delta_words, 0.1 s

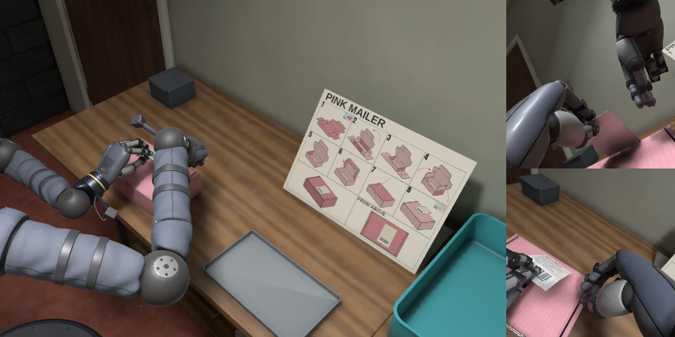R -191 835 930, -29 94 17, 51 0 86, 3, tips 15 38 124, 23 56 125, 6 56 125, -9 40 66, -22 39 60. L -277 827 965, 58 41 71, -26 91 -32, 0, tips 14 -42 123, 19 -51 126, 4 -53 125, -12 -44 120, -27 -49 110. Base. Camera 1750, 0 67 74, 100 0 0

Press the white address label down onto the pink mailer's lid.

R left 22 down 4 away 34 tipnear 2 ccw 1 tipright 3 close 1t500500500i500500500m500500500r500500500l500500500 L left 4 down 15 near 5 tipaway 0t503482492i500514494m500505497l500500500 B500500500
